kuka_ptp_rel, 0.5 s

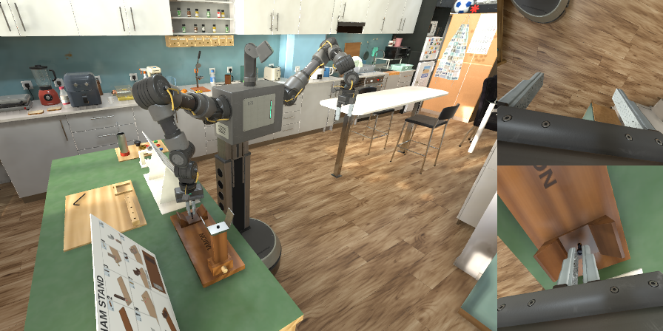R joints -39 128 -23 130 -19 -9 -30, 282 -502 931, 0 0 -100, -33 -94 -1, 9. L joints -4 129 12 129 -67 33 142, 344 454 1190, 0 0 -100, 0 100 0, 110. Torso joints 794. Base. Camera 1117 -860 1638, -68 55 -48, 62 78 1

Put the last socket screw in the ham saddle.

R: PTP_REL {A1 -2.78, A2 -1.29, A3 1.73, A4 -0.95, A5 0.05, A6 -1.27, A7 -0.36}
R: GRIP(0.3)
